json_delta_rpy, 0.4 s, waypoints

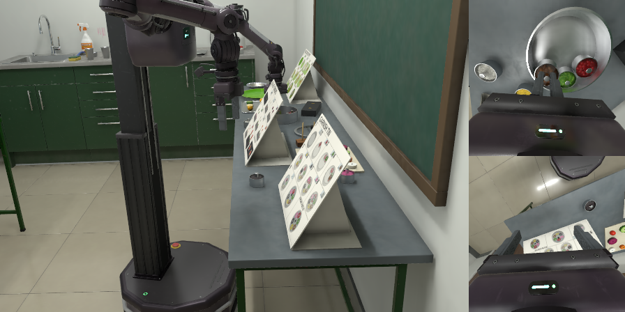R 358 -346 305, 2 -1 -100, 9 100 -1, 110. L 357 651 81, 0 0 -100, 87 49 0, 12. Base. Camera 674 -1613 684, -22 91 -35, 97 22 -4

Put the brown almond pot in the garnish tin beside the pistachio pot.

{"right": {"position": {"x": -0.4, "y": 0.1, "z": 0.1}}, "left": {"position": {"x": 3.9, "y": -6.0, "z": -29.1}, "rotation": {"roll": 0.1, "pitch": -0.1, "yaw": 0.0}, "grip": 0.23}, "base": {"forward": 0.1, "left": -0.2, "turn_left": 0.0}}
